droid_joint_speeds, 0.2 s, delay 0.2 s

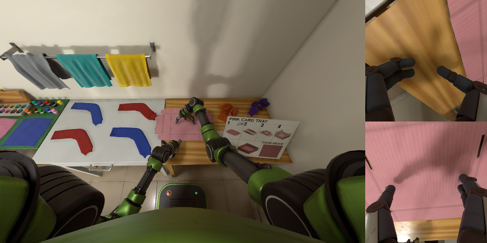R joints -13 30 56 39 -79 99, 629 -20 34, 0 0 -100, -1 -100 0, 126, tips 0 -74 145, 12 72 147, -12 73 146. L joints -25 -21 113 13 -41 164, 397 49 24, 17 -12 -98, 79 -57 21, 39, tips 0 29 129, 12 -27 130, -12 -28 130. Torso joints 657. Base. Head 0 57. Camera 103 0 869, 54 0 -84, 0 -100 0

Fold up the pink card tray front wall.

[0.00, 0.02, -0.11, 0.01, 0.07, -0.06, 0.00, 0.000, 0.000, 0.000, 0.000, 0.000, 0.000, 0.000, 0.000, 0.000, 0.00, 0.00, 0.00, 0.00, 0.00, 0.00, 0.69, 0.000, 0.000, 0.000, 0.000, 0.000, 0.000, 0.000, 0.000, 0.000, 0.000, 0.000, 0.000, 0.00, 0.00, 0.00]
